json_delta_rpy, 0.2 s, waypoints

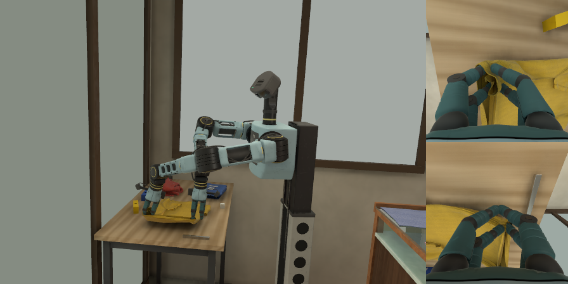R 370 62 874, 5 -1 -100, 15 99 0, 0, tips 19 -2 131, 19 7 133, -19 20 132, -19 6 127. L 594 30 874, 23 -24 -94, -15 -97 21, 0, tips 19 -3 129, 19 -18 132, -19 -8 132, -19 7 127. Base. Camera 392 1498 1450, -5 -99 -16, -100 5 4

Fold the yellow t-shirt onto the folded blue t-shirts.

{"right": {"position": {"x": 4.1, "y": 26.8, "z": -27.0}, "rotation": {"roll": 0.3, "pitch": -0.1, "yaw": 0.2}, "thumb": {"thumb_x": 0.2, "thumb_y": 26.5, "thumb_z": -18.0}, "index": {"index_x": 0.0, "index_y": -38.8, "index_z": -30.6}, "middle": {"middle_x": 0.0, "middle_y": -40.6, "middle_z": -24.7}, "ring": {"ring_x": 0.0, "ring_y": 26.8, "ring_z": -22.8}}, "left": {"position": {"x": 4.7, "y": 25.6, "z": -26.5}, "rotation": {"roll": 0.1, "pitch": -0.1, "yaw": 0.1}, "thumb": {"thumb_x": 0.1, "thumb_y": -20.3, "thumb_z": -14.3}, "index": {"index_x": 0.0, "index_y": 40.8, "index_z": -26.2}, "middle": {"middle_x": 0.0, "middle_y": 36.7, "middle_z": -27.9}, "ring": {"ring_x": 0.0, "ring_y": -28.1, "ring_z": -19.0}}}
